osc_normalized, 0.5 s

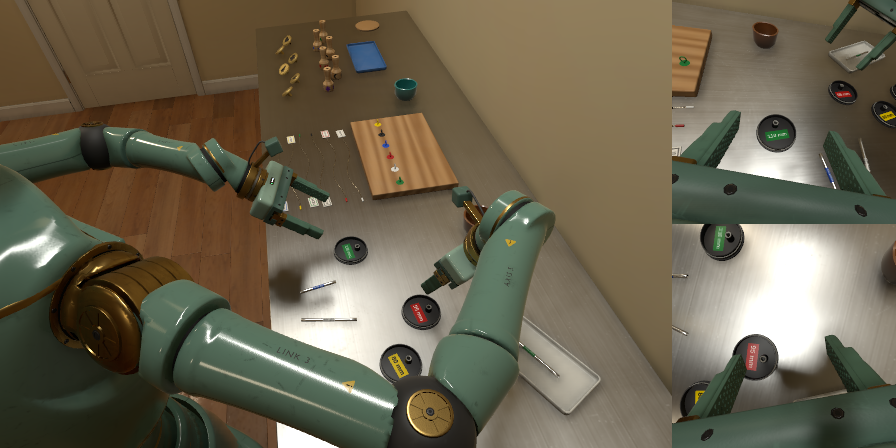R 427 -506 82, 21 37 -91, 87 -49 1, 84. L 447 -249 108, 29 -79 -54, -94 -35 0, 88. Camera -55 -570 691, 60 34 -72, 44 -90 -6

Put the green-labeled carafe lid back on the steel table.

[0.050, 0.749, 0.029, 0.459, -0.245, -0.019, -0.76, 0.000, 0.000, 0.000, 0.000, 0.000, 0.000, -0.60]
